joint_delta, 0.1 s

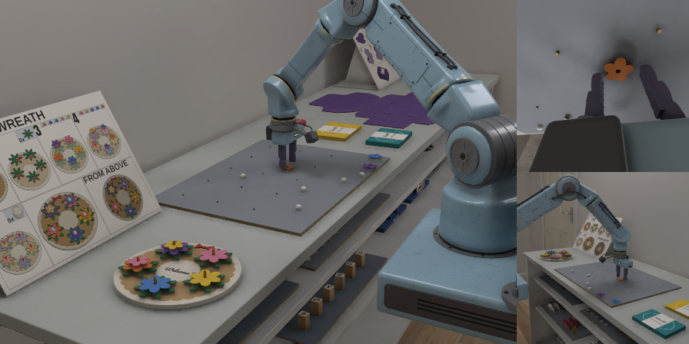R joints 30 50 12 89 -26 50 -26, 595 -220 33, 0 1 -100, 0 -100 -1, 43. Torso joints 492. Base. Camera -142 1138 563, 48 -81 -34, -86 -51 -3

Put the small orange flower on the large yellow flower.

R499507498503501488506500 B500500500
